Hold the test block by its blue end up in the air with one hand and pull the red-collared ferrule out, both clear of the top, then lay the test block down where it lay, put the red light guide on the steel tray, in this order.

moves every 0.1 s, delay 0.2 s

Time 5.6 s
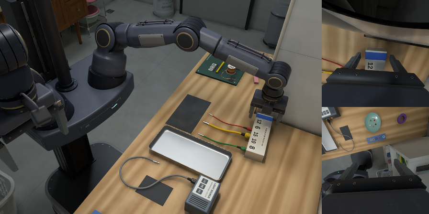C544 R437617342500600500438500422110e382564398 L597697438507599512591498458086e524621467

L499501501
hold
L499499500500500500460
L499500501500500500460
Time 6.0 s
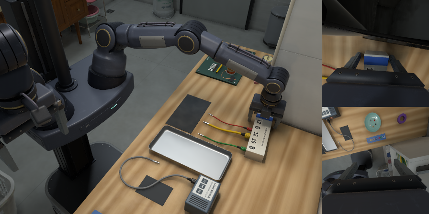C544 R437617342500600500438500422110e382564398 L597701439507599512591498458086e525623467

L499500501500500500460
L499499501
L499499501500500500460
L498499501500500500460
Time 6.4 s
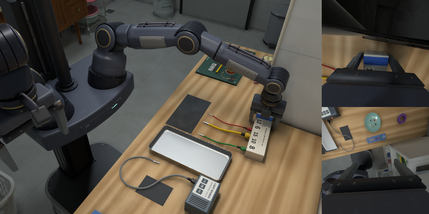C544 R437617342500600500438500422110e382564398 L597701439507599512591498458071e525624467

L498499501500500500490
L499499501500500500490
L499499500500500500490
hold
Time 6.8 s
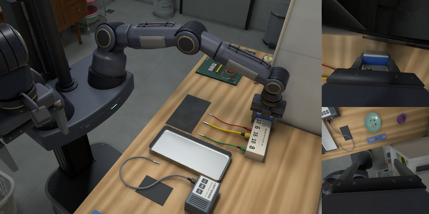C544 R437617342500600500438500422110e382564398 L597701439507599512591498458060e525624467

hold
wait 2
R509501509502499497460 L498491500
R521503518503499493460 L498481498
R530505525504499491460 L497472495
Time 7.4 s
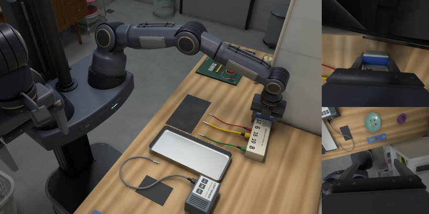C544 R437617342500600500438500422110e382564398 L597701439507599512591499458060e525624467

R535506529506498489460 L495466492
R539506532507497488460 L494461488
R542506535507497487460 L491457483
R542507535507498487460 L484456479499499500500
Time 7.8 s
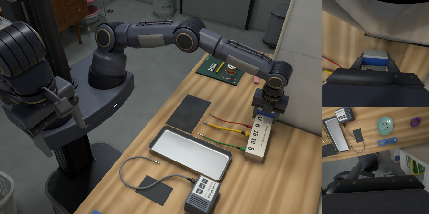C544 R450619352512599507440513421073e382564399 L596692437507599513591499458060e523620466

R542506534507498487467 L478456477499497500500
R542506534507498487500 L474453482500494501500
R543506535507498486500 L474452489500491501500
R542506535507498486500 L476453498501489501500
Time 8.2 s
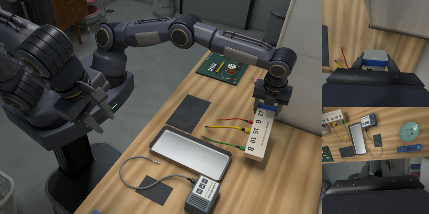C544 R469622366530594518447532421025e385564398 L590674428508599514591498460060e519614462

R541505534507498487500 L478454505502488501500
R542505534506497487500 L480455509501488500500
R541506534506497487500 L479457512501489500500
R541506534507498487500 L474460516501490501500
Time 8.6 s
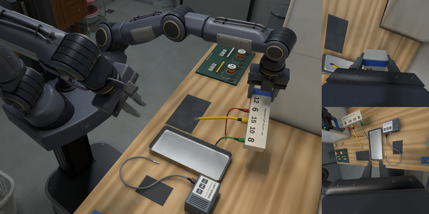C544 R488625381547584528458550424020e390565397 L580654426506598520597500474060e513606460

R542505534507498486500 L471467517501490500500
R542505534507498486500 L472471516501491500500
R540506533507498487500 L475476513500493501500
R541507532507498487500 L479483510500494500500
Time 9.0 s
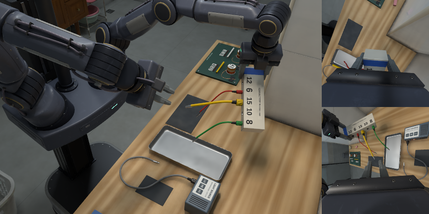C544 R508628396561570538472564428020e399566394 L570638433503597525600499490060e505592464

R541506531506498486500 L482488508500495501500
R537506529506498487500e532517487 L489492504
R532506526506498489500e530519486
R526505520504499491500
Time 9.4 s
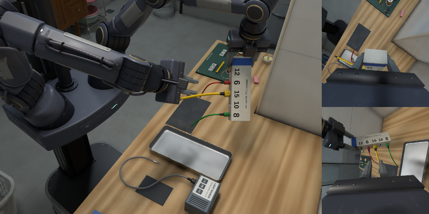C544 R526631410571553547488575434020e411571389 L561631438500596527600500500060e498583469

R519504513503499493500
R509501507 L498497500498500500500
hold
R498499501500500499500
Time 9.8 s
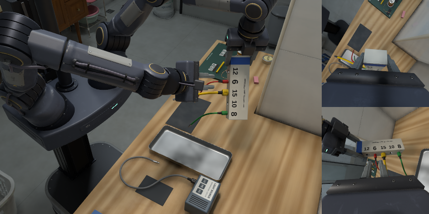C544 R538634419576540552499580440020e422578384 L560631438500596527600500501060e498582469

hold
hold
R499499500
hold
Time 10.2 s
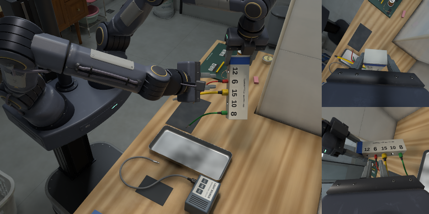C544 R539634420576539552500580440020e423579383 L560631438500596526600500501059e497582469

R498498501
L498497499
hold
hold
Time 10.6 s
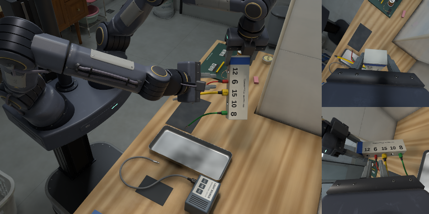C544 R539634420576539552500580440020e423579383 L560631438500596526600500501060e497582469

hold
hold
hold
hold
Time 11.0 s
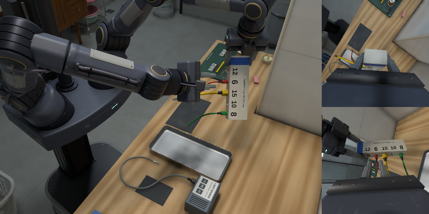C544 R539634420576539552500580440020e422579383 L560631438500596526600500501060e497582469

hold
hold
R503505506501500500500
R507511512502500500500
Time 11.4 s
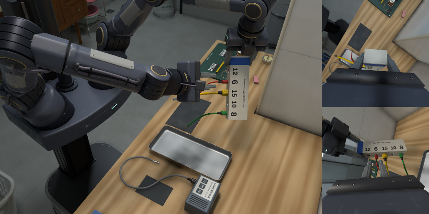C544 R539634420576539552500580440020e422579383 L560631438500596526600500501060e497582469

R512514515503500500500 L498497500
R514512514503500500500
R513508513
R512506511
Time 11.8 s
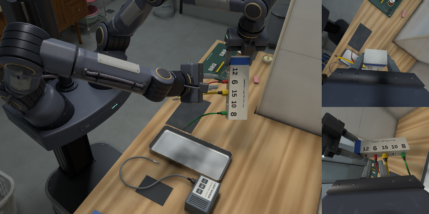C544 R543638424576537553500582442020e427583382 L560631438500596526600500501060e497582469

R510505510
R508504508
R504501504
hold
